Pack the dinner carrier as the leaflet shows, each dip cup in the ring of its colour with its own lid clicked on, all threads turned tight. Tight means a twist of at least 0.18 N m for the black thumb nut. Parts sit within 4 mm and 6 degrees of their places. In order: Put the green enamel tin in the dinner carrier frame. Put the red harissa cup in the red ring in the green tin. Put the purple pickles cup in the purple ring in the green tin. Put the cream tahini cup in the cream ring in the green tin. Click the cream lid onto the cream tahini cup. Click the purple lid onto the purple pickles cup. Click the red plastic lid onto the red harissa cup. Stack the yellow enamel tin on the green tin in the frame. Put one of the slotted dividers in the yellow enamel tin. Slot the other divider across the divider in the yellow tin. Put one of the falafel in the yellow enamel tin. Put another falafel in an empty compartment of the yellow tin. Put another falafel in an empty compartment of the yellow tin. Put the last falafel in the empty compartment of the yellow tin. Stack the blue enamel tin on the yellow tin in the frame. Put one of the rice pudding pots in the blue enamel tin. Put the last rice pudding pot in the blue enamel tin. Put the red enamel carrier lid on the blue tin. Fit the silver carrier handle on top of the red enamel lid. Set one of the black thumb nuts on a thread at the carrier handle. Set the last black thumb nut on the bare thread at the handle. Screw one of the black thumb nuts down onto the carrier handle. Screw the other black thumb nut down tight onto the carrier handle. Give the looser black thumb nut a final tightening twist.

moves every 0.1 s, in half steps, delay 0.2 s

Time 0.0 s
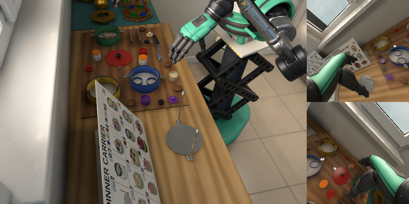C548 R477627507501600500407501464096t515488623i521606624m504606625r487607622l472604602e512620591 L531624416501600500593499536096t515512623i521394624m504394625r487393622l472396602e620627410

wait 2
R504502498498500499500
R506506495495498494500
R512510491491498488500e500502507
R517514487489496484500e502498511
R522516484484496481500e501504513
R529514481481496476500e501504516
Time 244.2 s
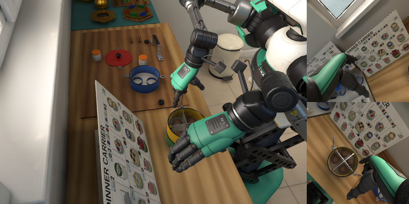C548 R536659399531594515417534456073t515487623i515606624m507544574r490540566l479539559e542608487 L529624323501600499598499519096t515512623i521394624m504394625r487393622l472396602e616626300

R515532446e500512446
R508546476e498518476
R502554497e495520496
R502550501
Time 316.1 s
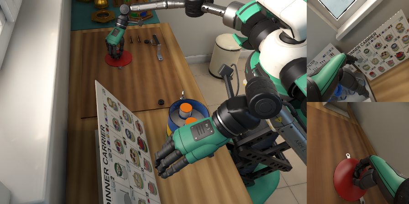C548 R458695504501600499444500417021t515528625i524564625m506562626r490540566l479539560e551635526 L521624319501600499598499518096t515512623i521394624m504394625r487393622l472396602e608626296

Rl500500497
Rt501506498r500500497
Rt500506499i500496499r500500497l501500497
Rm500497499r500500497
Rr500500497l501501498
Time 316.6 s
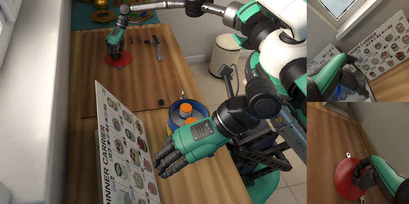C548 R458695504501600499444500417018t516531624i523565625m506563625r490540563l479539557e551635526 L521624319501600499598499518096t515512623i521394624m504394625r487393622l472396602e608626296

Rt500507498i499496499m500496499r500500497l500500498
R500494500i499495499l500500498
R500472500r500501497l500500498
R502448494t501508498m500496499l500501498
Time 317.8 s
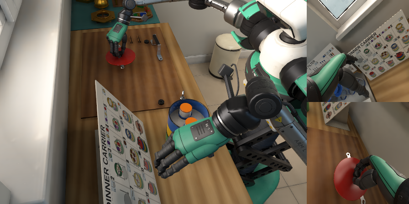C548 R464678486501600499444500417017t515531624i523564625m506561625r490542556l478541551e556627530 L521624319501600499598499518096t515512623i521394624m504394625r487393622l472396602e608626296

R534458396e488480486
R533462398
R530458395
R533462395498500499500
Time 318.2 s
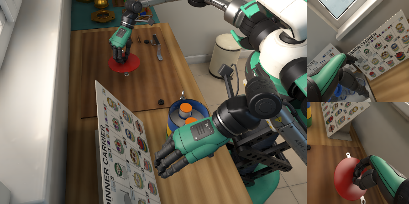C548 R472670463502600499444500417017t515531624i523564625m506561625r490543556l478542551e554624529 L521624319501600499598499518096t515512623i521394624m504394625r487393622l472396602e608626296

R533460395
R533460395e473472463
R533460398e472468457
R532460397e469466447
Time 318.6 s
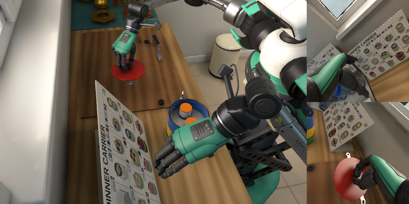C548 R478663444502600498444500417017t515531624i523564625m506561625r490543556l478542551e549620523 L521624319501600499598499518096t515512623i521394624m504394625r487393622l472396602e608625296

R532458397499500502500
R534460396
R533458398
R532462399e475468429
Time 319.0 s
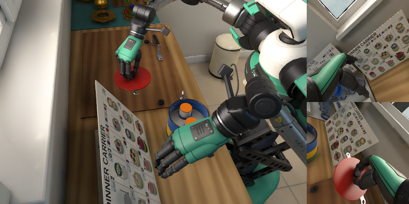C548 R485655421502600498444500417017t515531624i523564625m506561625r490543556l478542551e543614513 L521624319501600499598499518096t515512623i521394624m504394625r487393622l472396602e608626296

R526468415500502500500e483470438
R520474435e490478453
R512486467e496486475
Re497498490
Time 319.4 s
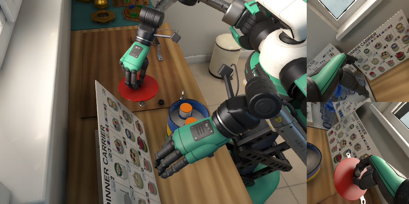C548 R491647401502600498444500417017t515531624i523564625m506561625r490543556l478542551e539608500 L521624319501600499598499518096t515512623i521394624m504394625r487393622l472396602e608626296

hold
hold
hold
B497502500
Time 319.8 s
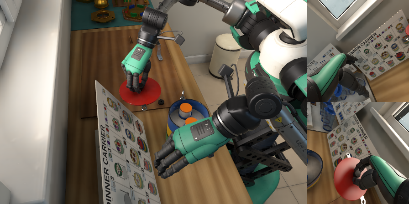C548 R493646397502600499443500418017t515531624i523564625m506561625r490543556l478542551e538607496 L521624319501600499598499518096t515512623i521394624m504394625r487393622l472396602e608626296

B489507500
B477514500
B466521500
B459525501
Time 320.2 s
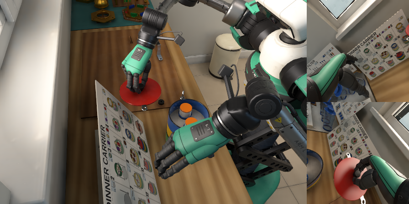C548 R493646397502600498443500418017t515531624i523564625m506561625r490543556l478542551e540607496 L521624319501600499598499518096t515512623i521394624m504394625r487393622l472396602e609626296

B457527501
B460524501
B468520500
B480512500
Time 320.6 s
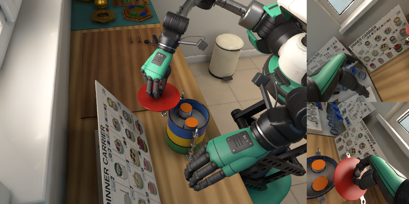C548 R512645390502600498444500417017t515531624i523564625m506561625r490543556l478542551e556607489 L540624312501600500598500518096t515512623i521394624m504394625r487393622l472396602e626626289

hold
hold
hold
hold
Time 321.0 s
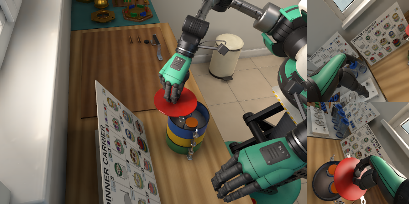C548 R522645385501600499444499417017t515531624i523564625m506561625r490543556l478542551e566607486 L551624308500600500598500518096t515512623i521394624m504394625r487393622l472396602e637626285

hold
hold
hold
hold
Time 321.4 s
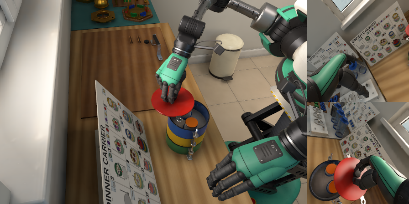C548 R521646386502600498444500417017t515531624i523564625m506561625r490543556l478542551e566607486 L549624308501600499598499518096t515512623i521394624m504394625r487393622l472396602e636626286

Rt502510498i500495499m499494498
R500498500
R503498500
R515500496
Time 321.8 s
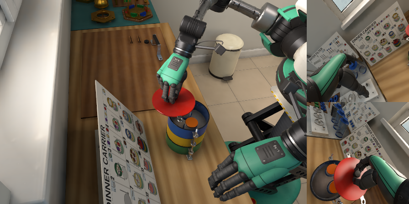C548 R521646386502600498444500417017t515531624i524564625m506561625r490543556l478542551e566607486 L549624308501600499598499518096t515512623i521394624m504394625r487393622l472396602e636626285

R532504494i499493498m500496498
R547508490503502500500
R556508489
R553512489503502500500
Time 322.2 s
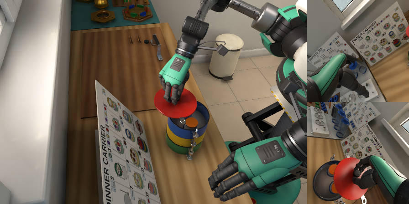C548 R524646385502600498444500417015t516532624i524565625m505559624r490543556l478542551e566607486 L549624308501600500598499518096t515512623i521394624m504394625r487393622l472396602e636626285

R542516491503502500500
R525514496
hold
hold
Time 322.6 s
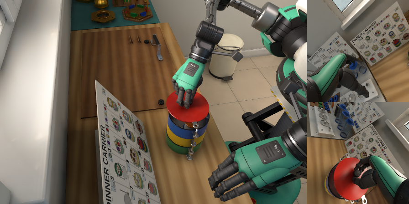C548 R533649383502600500442501418015t516532624i525564625m505559624r490543556l478542551e567606487 L549624308501600500598499518096t515512623i521394624m504394625r487393622l472396602e636626285

hold
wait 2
Rt500510497i498493499m500498499
hold
hold
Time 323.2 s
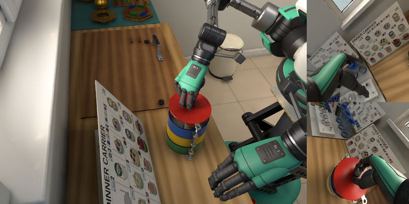C548 R535650383502600501442502419015t516532624i525564625m505559624r490543556l478542551e567606487 L549624308501600499598499518096t515512623i521394624m504394625r487393622l472396602e636626285

hold
R500502500498502496500
R502504501496504492500
R500506503494506491500e500502503
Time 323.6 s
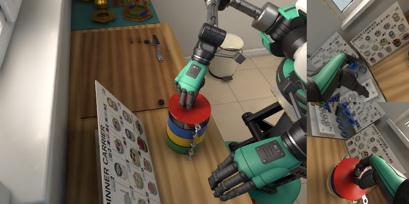C548 R535650383502600501442502419015t515532624i524564626m505559624r490543556l478542551e567606487 L549624308501600499598499518096t515512623i521394624m504394625r487393622l472396602e636626285

R499506502495504494500
R499508502
R502510501
R502510501
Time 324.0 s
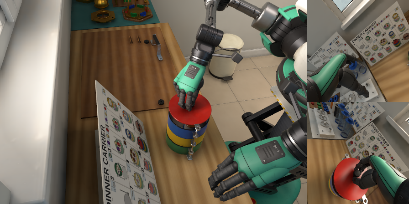C548 R535651383507600498440503420015t515532624i524564626m505559624r490543556l478542551e567606488 L549624308501600499598499518096t515512623i521394624m504394625r487393622l472396602e636626285

R500508500
R500508500
R501508498
R503506500
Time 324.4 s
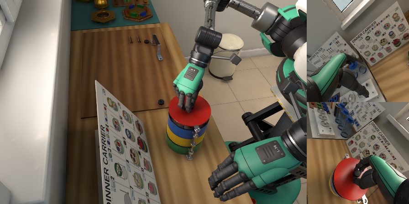C548 R535653384508600497440502420015t515532624i524565626m505559624r490543556l478542551e566607488 L549624308501600499598499518096t515512623i521394624m504394625r487393622l472396602e636626285

hold
Ri499491497m501498499
hold
hold
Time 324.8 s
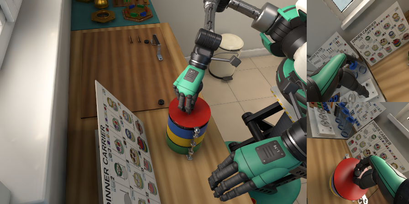C548 R535654383508600497440502420015t515532624i524565626m505559624r490543556l478542551e566608488 L549624308501600499598499518096t515512623i521394624m504394625r487393622l472396602e636626285

R500498500
hold
hold
hold
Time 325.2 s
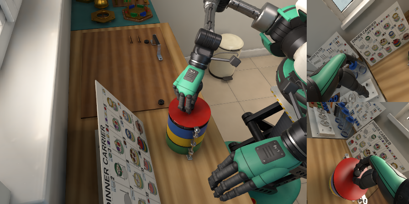C548 R535654383508600497440502420015t516532624i525564625m506559624r490543556l478542551e566608488 L549624308501600499598499518096t515512623i521394624m504394625r487393622l472396602e636626285

hold
R502508501498502499500
R502518501497506500500
R502522501
R500518500
R500510500
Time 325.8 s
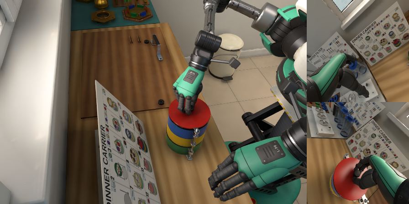C548 R535657383507600496438501422015t515532624i525564625m506559624r490543556l478542551e566609488 L549624308501600499598499518096t515512623i521394624m504394625r487393622l472396602e636626285

hold
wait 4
Rt502510497i498492498m500499500
hold
hold
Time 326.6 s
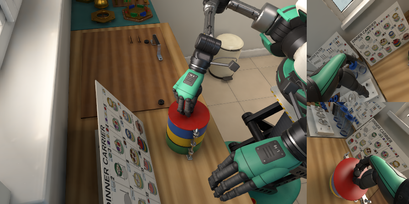C548 R535659383507600496438501422015t515532624i525564625m506559624r490543556l478542551e566609489 L549624308501600499598499518096t515512623i521394624m504394625r487393622l472396602e636626285

Rt501505499i499496499
Rt499500500i500499500m500499500
Rt500499500i500501500m500501500
Rt500498500i500502500m500502500
Rt500498500i500503500m500503500
R502496501t500497500i500503500m500504500
R500476500t500494500i500507500m500510500r500500503l501498502
R500450503i499506500m501511501r500499504l500499503e507478498
